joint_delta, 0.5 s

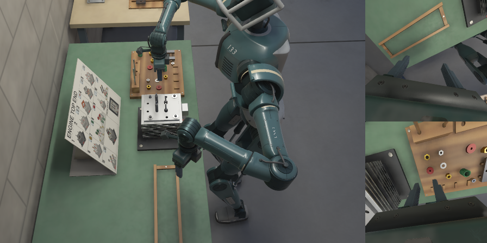R joints 82 46 -97 117 79 -81 72, 390 -160 105, 1 1 -100, 0 -100 -1, 33. L joints 121 97 -114 128 -88 98 -9, 300 395 212, 0 -1 -100, -66 -75 1, 82. Torso joints 438. Base. Camera 367 1119 1382, -4 -62 -79, -100 6 1

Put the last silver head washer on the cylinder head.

R437573469441444579389500 L499500498500498498500500 T501
